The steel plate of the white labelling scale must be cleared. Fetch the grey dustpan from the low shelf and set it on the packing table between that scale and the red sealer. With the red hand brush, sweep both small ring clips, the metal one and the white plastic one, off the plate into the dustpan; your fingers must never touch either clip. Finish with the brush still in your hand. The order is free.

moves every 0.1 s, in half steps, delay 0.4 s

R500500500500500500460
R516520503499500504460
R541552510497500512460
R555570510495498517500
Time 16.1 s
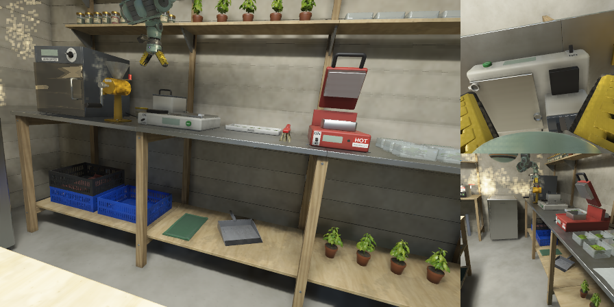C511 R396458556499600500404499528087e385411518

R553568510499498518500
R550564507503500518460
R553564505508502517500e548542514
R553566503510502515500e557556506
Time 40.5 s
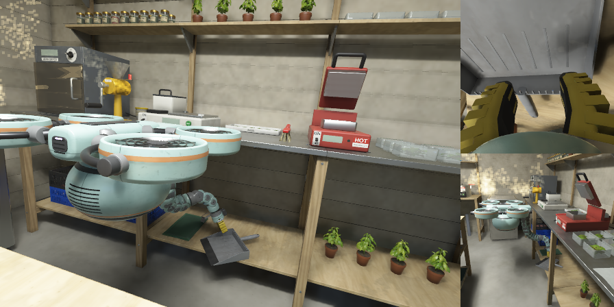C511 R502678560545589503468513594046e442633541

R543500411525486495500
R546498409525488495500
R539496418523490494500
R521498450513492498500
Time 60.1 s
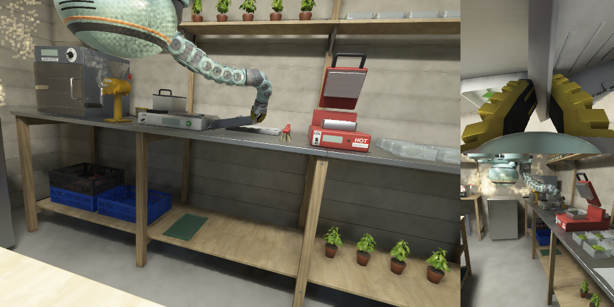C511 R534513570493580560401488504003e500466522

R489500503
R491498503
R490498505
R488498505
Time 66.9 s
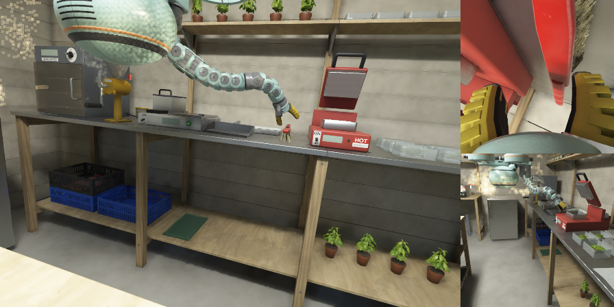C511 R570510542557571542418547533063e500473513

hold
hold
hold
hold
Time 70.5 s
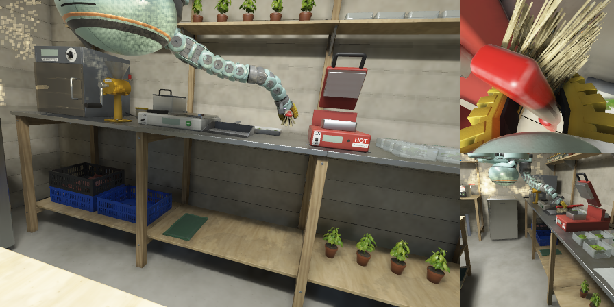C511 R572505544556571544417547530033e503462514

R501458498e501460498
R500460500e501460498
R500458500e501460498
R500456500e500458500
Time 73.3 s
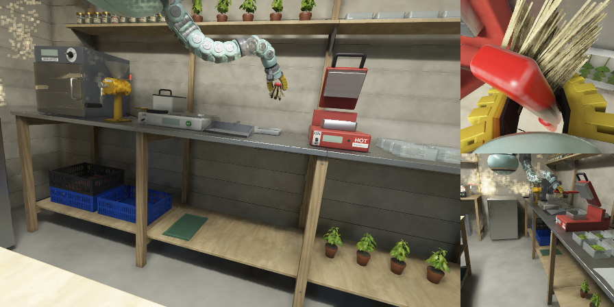C511 R553473543547578541412539526033e491443512

R393494502492496521500e474480469
R394500500492496521500e478470468
R391502503492498519500e478472475
R403504503493498517500e482478482
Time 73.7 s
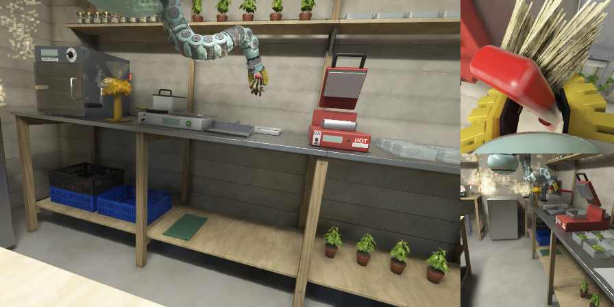C511 R527469544536587534407531520033e481440501

R431504500494498513500e488484490
R452504498497498512500e493494496
R458502502497498510500e495492496
R458502502498498508500e497468491
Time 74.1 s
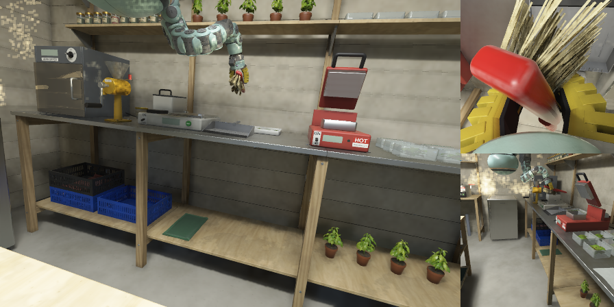C511 R503468544524593529403521515033e475435495

R470500502498500506500e498464491
R487500500499500504500e499480496
Re502496501
R500498500
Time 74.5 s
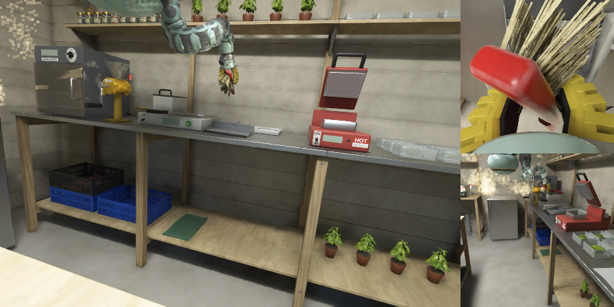C511 R492469544517595526402514513033e473432493

hold
hold
hold
hold
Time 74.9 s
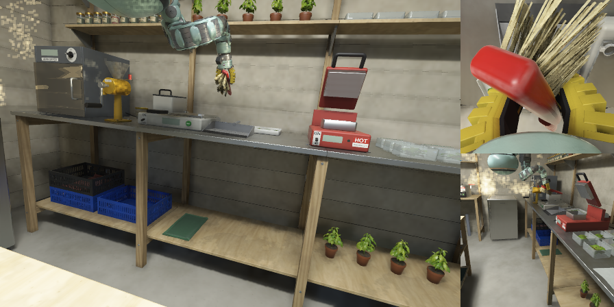C511 R489470544515596525402512513033e473427492

hold
hold
R500490500e500488500
R500476500e500474500
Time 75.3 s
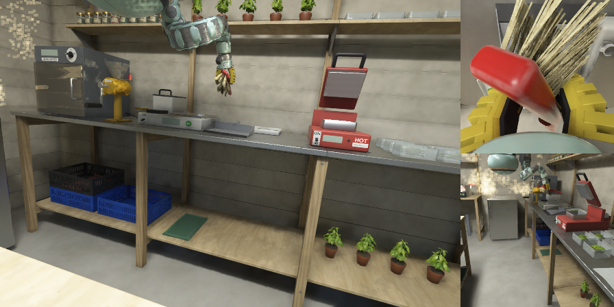C511 R489470544515596525402512513033e473427492

R502462501e500462500
R500454500e502454501
R500444500e504450501
R500442500e506450502
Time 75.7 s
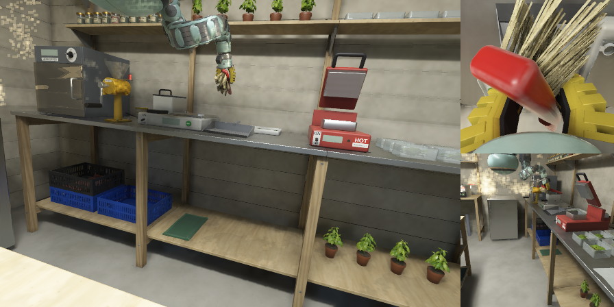C511 R489468544515596525402512513033e473427492

R502448501e504452501
R500454500e502454501
R500458500e500456500
R500456500e500456500
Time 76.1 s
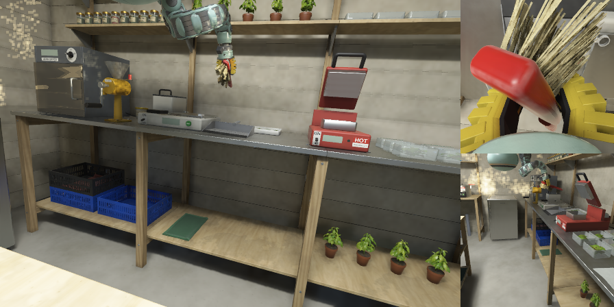C511 R489457544515596525402512512033e473417492

R500454500e500456500
R500452500e502454501
R500460500e500456500
R500472500e496464499
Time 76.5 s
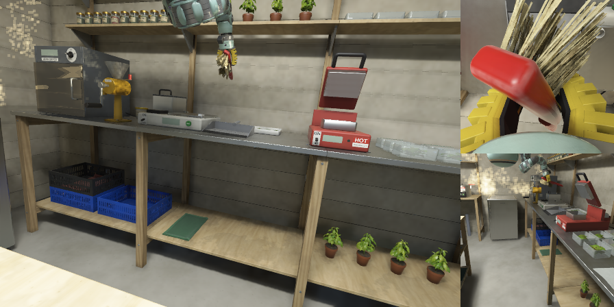C511 R489447544515596525402512513033e473407492

R499484502e496478499
R500494500e500494500
hold
hold
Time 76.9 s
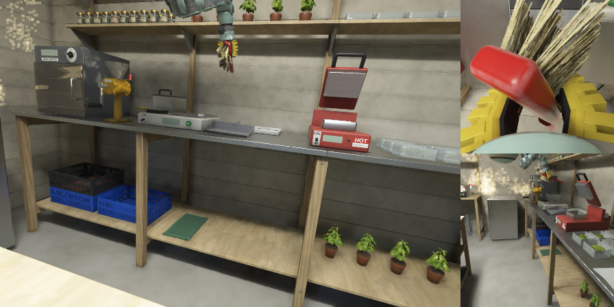C511 R489438544515596525402512513033e473397492

hold
R488530528505496497500
R473564557510494495500e475564534
R464578566512492495500e468586545
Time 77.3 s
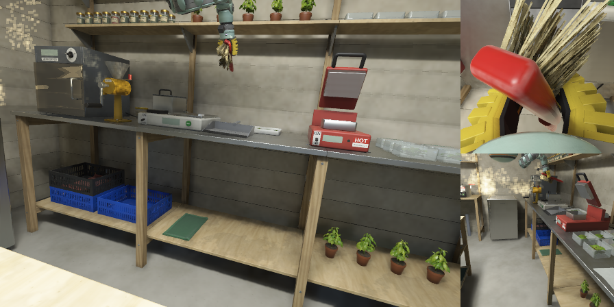C511 R489437544515596525402512513033e472395492

R465574569514492496500e460588542
R466574567512494493500e458578542
R464574564512494493500e462564537
R456572562514492494500
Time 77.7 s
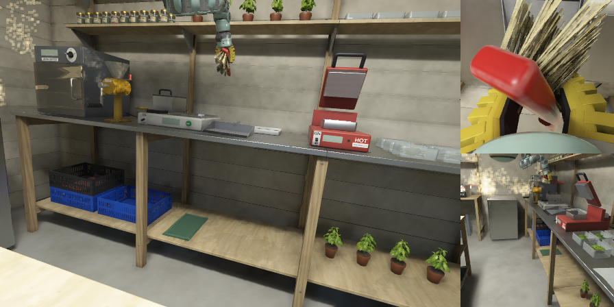C511 R485447552516594529401513511033e470401496

R450572556514492494500
R439570551514492494500
R429568542514492494500
R418562530514492494500
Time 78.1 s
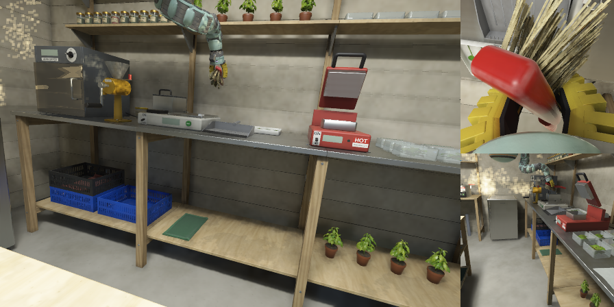C511 R478464566518591538402516507033e462418505

R413556520514492494500
R407550512512492495500
R405548505512492495500
R405546503512492495500
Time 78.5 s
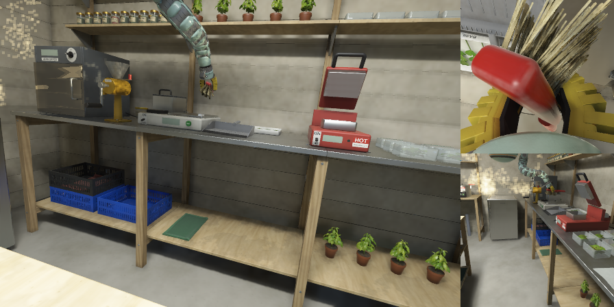C511 R464480575519586547402520504033e454428510

R410546500512494495500
R433548488507496498500
R456546481504496499500
R481530486
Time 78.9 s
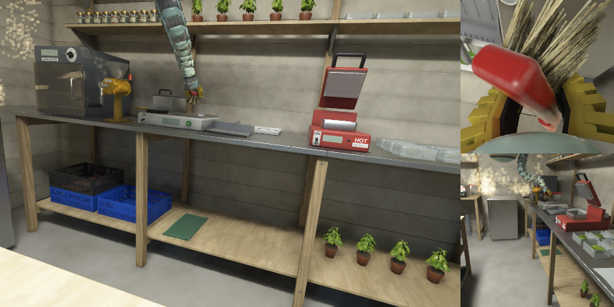C511 R444491578520581556403524500033e440439509

hold
hold
hold
hold
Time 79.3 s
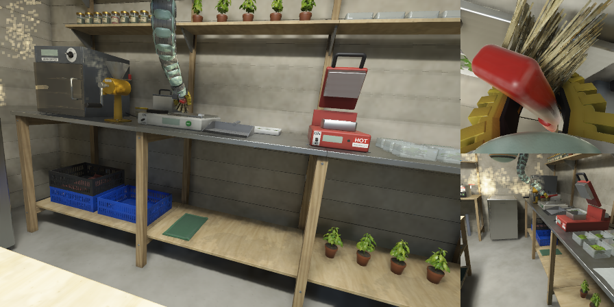C511 R431502575520578560403526498033e425445506

R500502500
R501506498
R501508498
R500506500
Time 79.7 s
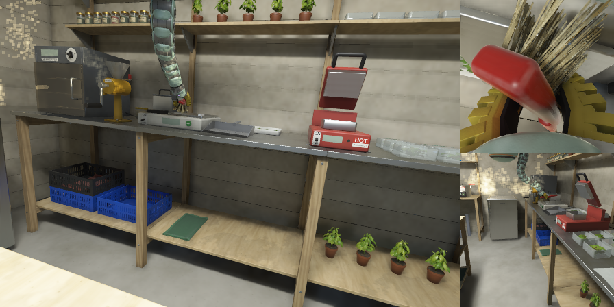C511 R431502575520578560403526498033e424445506

R500506500
R500506500
R501508498
R500508500500498500500
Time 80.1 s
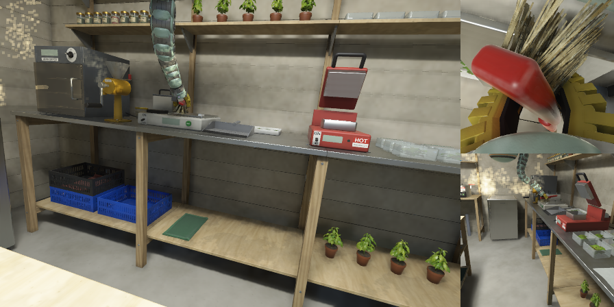C511 R431504574520578560403526498033e424445506

R500498500500500500500
hold
R500498500
hold
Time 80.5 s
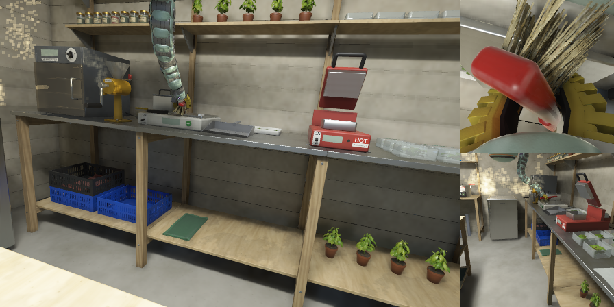C511 R431505575520577560403526498033e423446507

hold
hold
R551500505500498500500
R602500509500496500500
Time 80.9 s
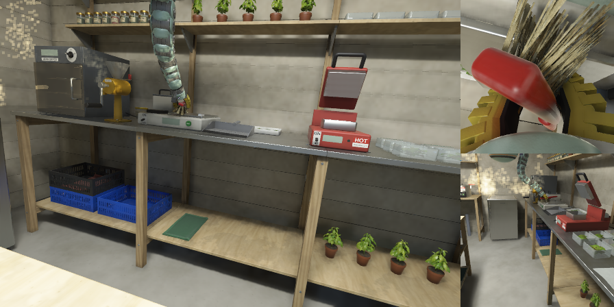C511 R431505575520578560403526498033e423446507

R627500508
R620500511
R622500509
R621496507
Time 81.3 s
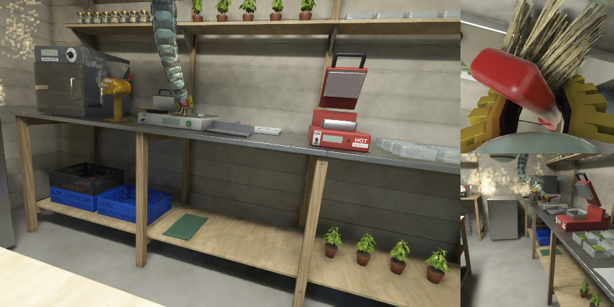C511 R438505575519578560403525497034e427446507

R607482507
R589468508500500500500
R562466514
R536478511
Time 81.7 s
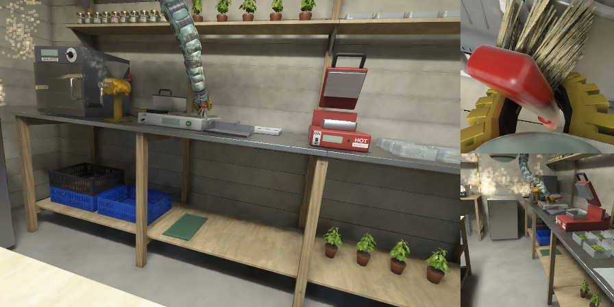C511 R463505578518578560403525497036e450441512

hold
hold
hold
R463492518494506505500
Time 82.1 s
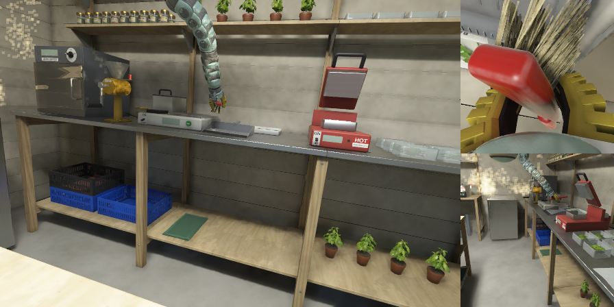C511 R481499580518578560403526497036e465430519

R426482539486510511500
R409472554485510514500
R415474548485510514500
R412478549485512514500
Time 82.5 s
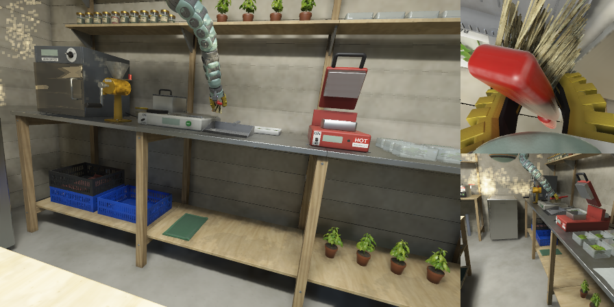C511 R480499580519578559403525497036e466429520

R410480549485512514500
R410484549485510514500
R411488547485510514500
R412490549485510514500
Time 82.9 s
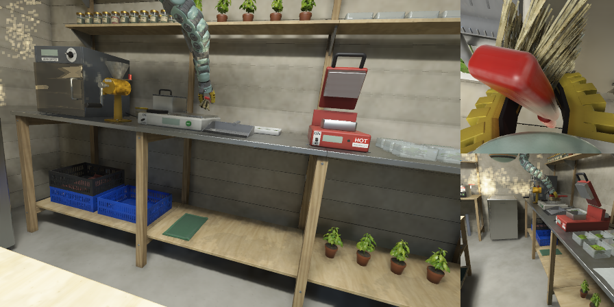C511 R461494590515586548401515503036e458428528

R418494544486510512500
R432508534491506510500
R450520521496504505500
R474516509
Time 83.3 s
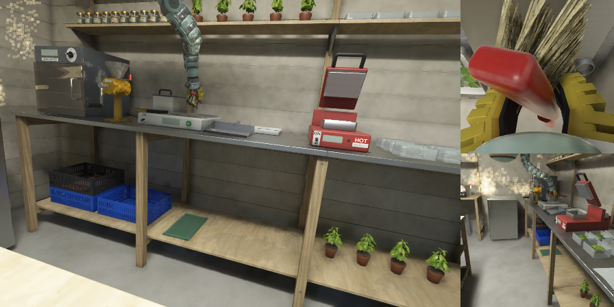C511 R441492601508593537401505510036e446429542

hold
R500498500
hold
hold
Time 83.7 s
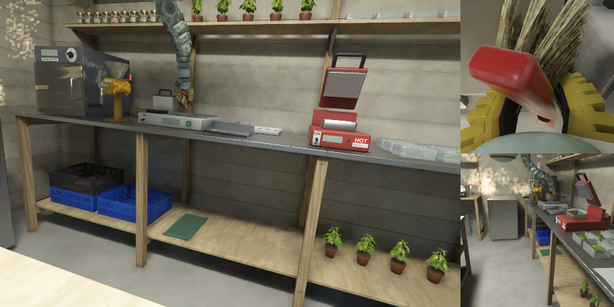C511 R427494607504595530401500514036e432429553

R503498497496496505500
R504500493495492511500
R506502495496494507500
R503506497
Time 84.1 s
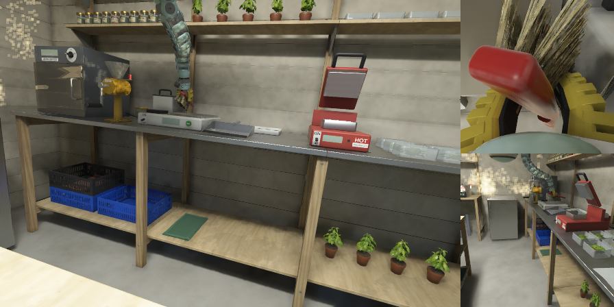C511 R427494607504595530401500514036e432429553

R504508499499500502500
R507508498
R509506498
R509506498
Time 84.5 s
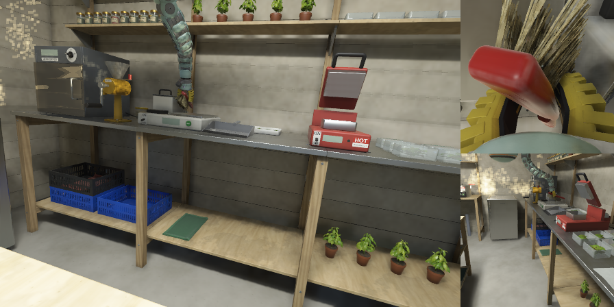C511 R428495606498596527401495510036e433429553

R509504498
R509500498
R509500497
R512500495
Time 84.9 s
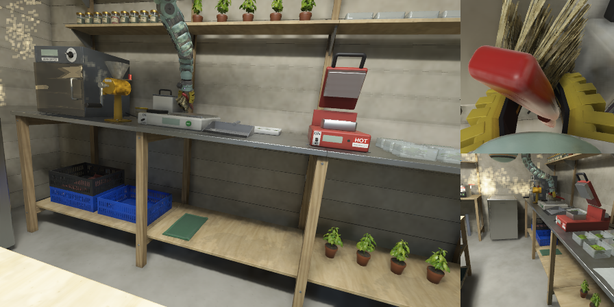C511 R429497605498596527401495510036e433430554

R512500495
R511500497501500498500
R509500497
R509498497501502496500
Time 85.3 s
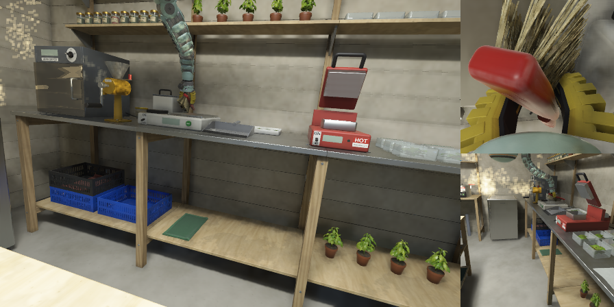C511 R431498605498596527401495510036e434430553

R510498495499504496500
R510500495499504496500
R510500495499502496500
R510500495501502496500
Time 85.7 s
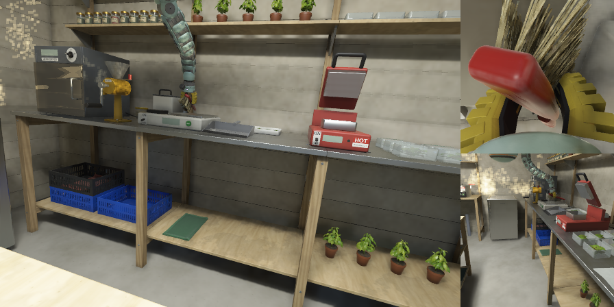C511 R434498604499596527401496510036e436430552

hold
hold
R500498500
hold
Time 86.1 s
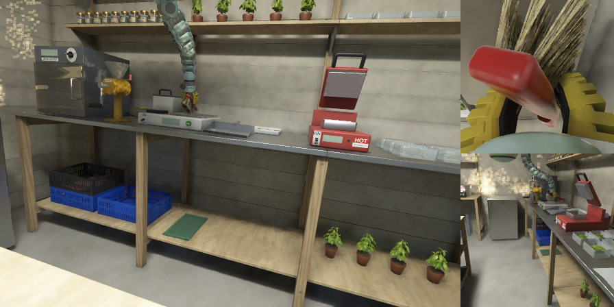C511 R436498603503596527401499513036e436430551

hold
hold
R510498495499512496500
R520498489498526493500e500492500
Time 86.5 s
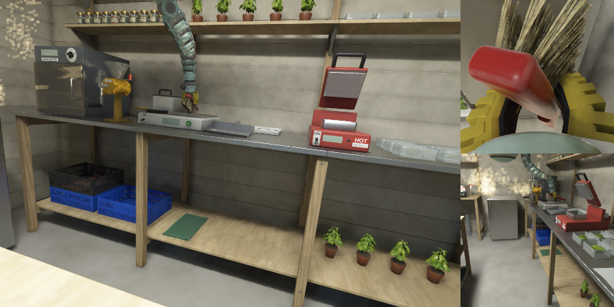C511 R436498602503596527401500513036e437431551

R522498488498530493500
R520496489500530494500
R516498488500530494500
R516500488499532496500
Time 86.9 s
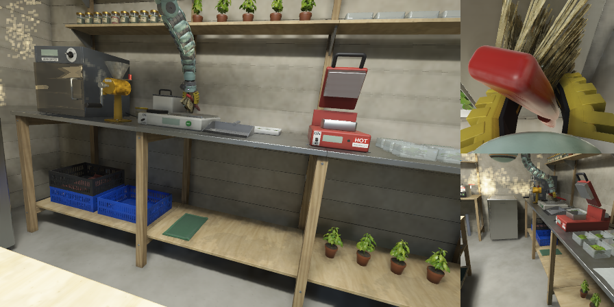C511 R438498601507596526402502520036e437431550

R517498486499532498500
R515498486500528500500
R509500492500518500500
hold
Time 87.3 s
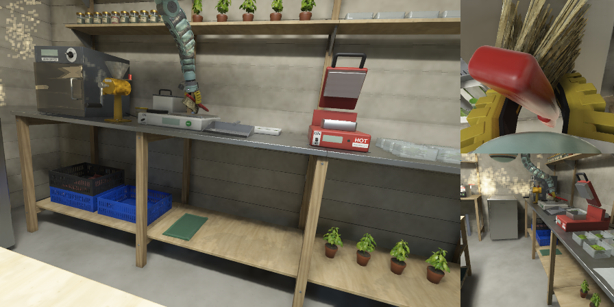C511 R442498599517596523409506542036e437430550

hold
R500498500
R502498499
R511498493502502501500
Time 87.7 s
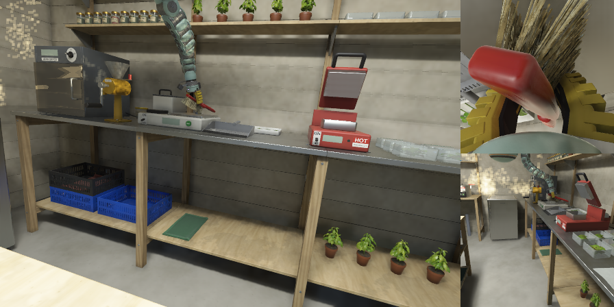C511 R444498596521596519418507557036e437430550

R524500482502506501500
R552500459502514501500
R584500435500518500500
R632502399500514500500
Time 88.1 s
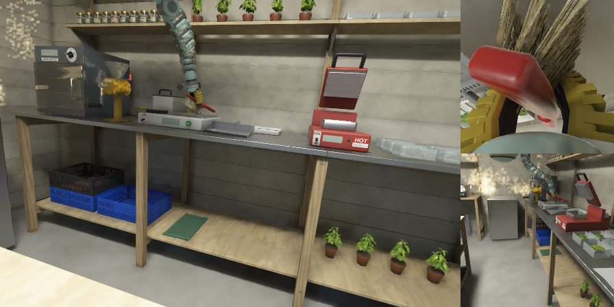C511 R445498596521596519418507557036e437430550

R663502373500506500500e607476392
R665488367
R641464390
R589466431
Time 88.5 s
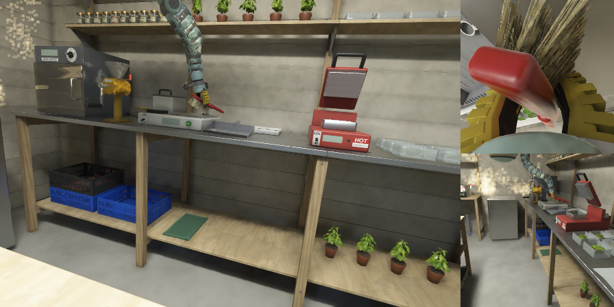C511 R459498585522596517424506565036e447430542

R535486473
hold
hold
hold
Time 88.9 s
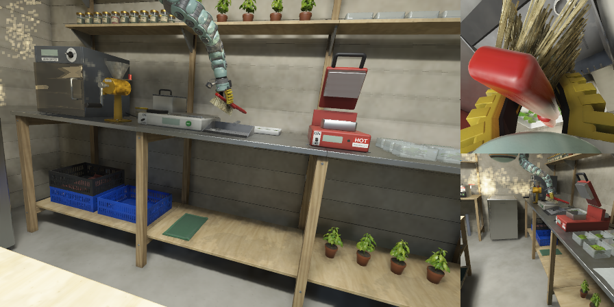C511 R492494560523596517425506566036e467422520

R500498500
hold
hold
hold
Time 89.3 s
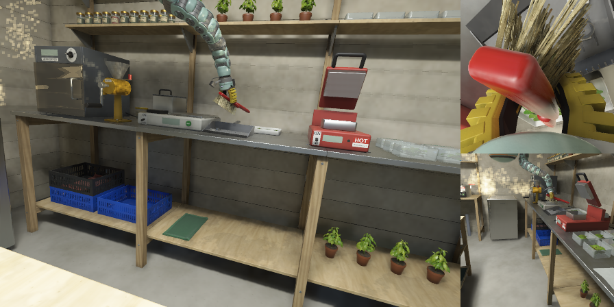C511 R494493559523596517425506566036e469421517

hold
hold
hold
hold
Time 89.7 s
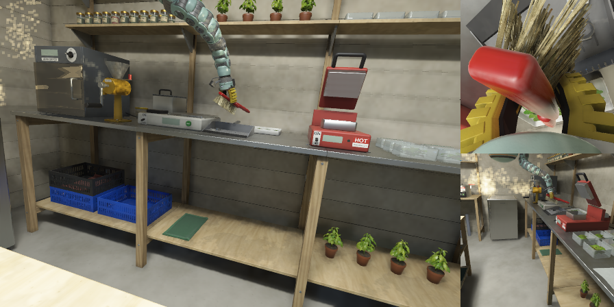C511 R494493559523596517425506566036e469421517

hold
hold
hold
hold
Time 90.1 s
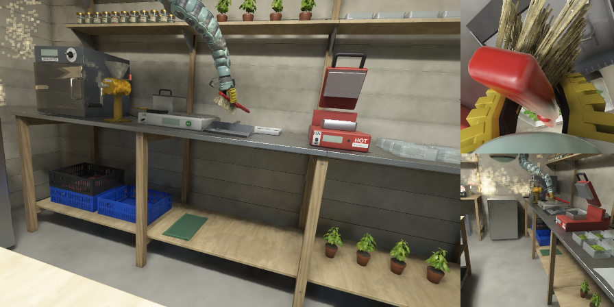C511 R494493559523596517425506566036e469421517

hold
hold
hold
hold
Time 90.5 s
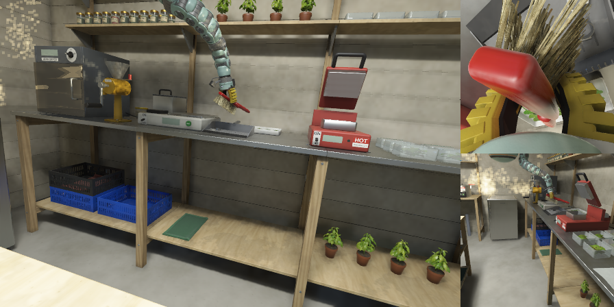C511 R494493559523596517425506566036e469421517

done
